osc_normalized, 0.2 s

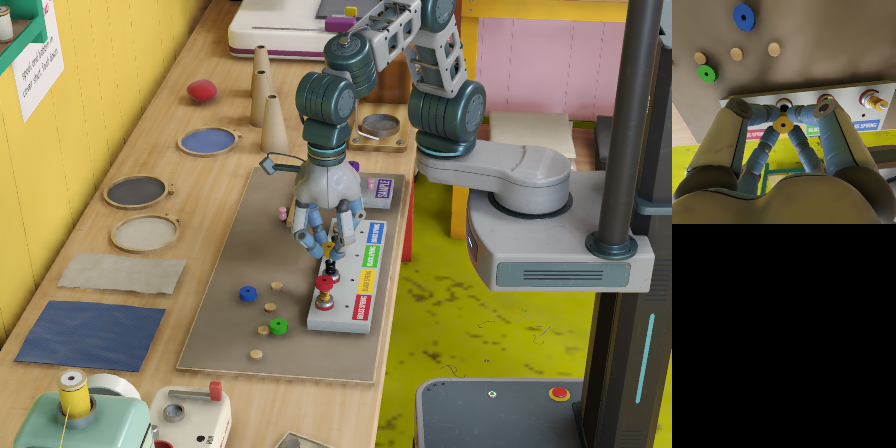R 426 286 98, 0 1 -100, -84 -54 -1, 21, tips 0 -20 157, 18 0 157, 0 20 158, -22 0 157. Base. Camera 366 1797 1096, 3 -84 -54, -100 -2 -1

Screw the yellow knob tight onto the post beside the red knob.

[-0.009, -0.002, -0.007, 0.001, -0.001, 0.056, 0.92, 0.000, 0.000, 0.000, 0.000, 0.000, 0.000, 0.000, 0.000, 0.000, 0.000, 0.000, 0.000, 0.000, 0.000, 0.000]
